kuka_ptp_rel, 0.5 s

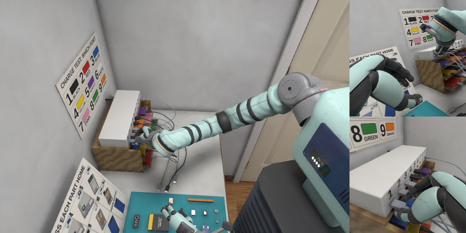R joints 29 28 -18 95 116 123 -92, 556 -371 195, 69 -17 -71, -21 -98 3, 8, tips 13 25 104, 13 54 105, 5 36 62. L joints 50 38 -66 104 20 -19 83, 453 -66 208, 3 -72 -69, -78 42 -47, 26, tips 13 -20 104, 18 -58 105, 4 -58 105. Torso joints 325. Base. Camera 509 192 875, -14 -69 -71, -98 19 0

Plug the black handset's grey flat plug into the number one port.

R: PTP_REL {A1 -0.20, A2 -0.17, A3 0.02, A4 -0.38, A5 0.25, A6 -0.74, A7 0.63}
R: GRIP(1.8)
R: SET_thumb({thumb_x 0.0, thumb_y 5.2, thumb_z 0.0})
R: SET_index({index_x 1.2, index_y -4.5, index_z 0.0})
L: GRIP(26.1)
